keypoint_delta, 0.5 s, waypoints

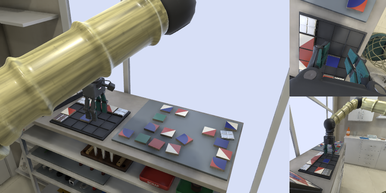R -194 566 859, 0 100 1, -46 1 -89, 58. Camera 630, 0 50 87, 100 -1 0

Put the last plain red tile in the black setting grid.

R676500398504500497496499501
